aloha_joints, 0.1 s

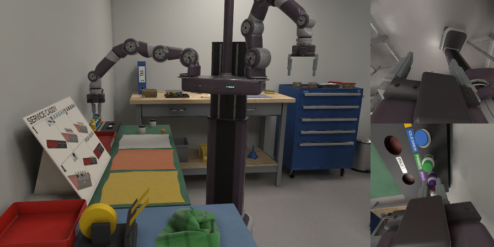R joints 70 83 -18 69 0 46 -98, 243 -692 86, 0 0 -100, 46 -89 -1, 20. L joints 56 -18 31 114 0 52 -57, 201 402 355, 0 1 -100, -1 -100 -1, 94. Torso joints 843. Base. Camera 1665 392 431, -91 -34 -22, -35 94 1
[0.986, -0.319, 0.547, 1.994, -0.007, 0.916, -0.990, 1.00, 1.221, 1.448, -0.320, 1.208, -0.003, 0.810, -1.702, 0.21, 0.843, 0.000, 0.000, 0.000]

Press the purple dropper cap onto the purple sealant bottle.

[0.985, -0.319, 0.546, 1.994, -0.007, 0.917, -0.990, 1.00, 1.221, 1.450, -0.320, 1.205, -0.002, 0.812, -1.702, 0.00, 0.843, 0.000, 0.000, 0.000]
